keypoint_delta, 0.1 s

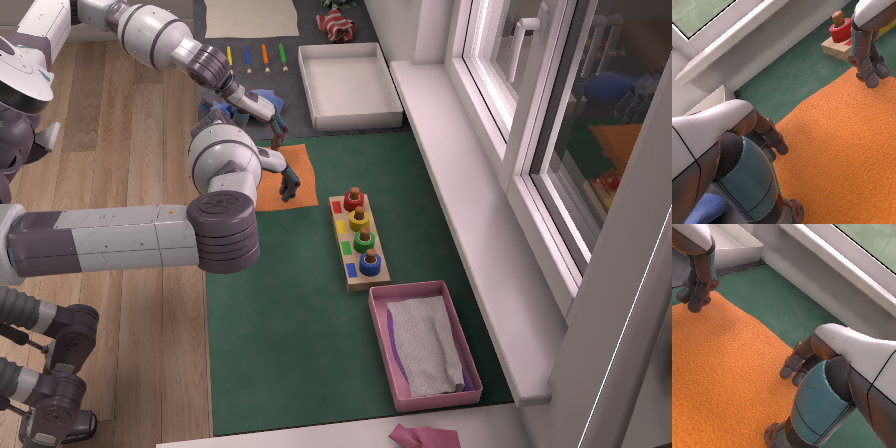R -117 1254 1415, 0 100 0, 96 0 27, 66, tips 21 15 153, 30 101 155, 5 101 155. L -153 1253 1614, 0 100 1, -100 0 -7, 66, tips 21 -15 153, 30 -101 155, 6 -101 154. Base. Camera 1287, 3 69 72, 100 -4 0

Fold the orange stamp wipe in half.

R501505500495500499503500502t500500500i500500500m500500500 L501505499496500500505500501t500500500i499500500m500500500
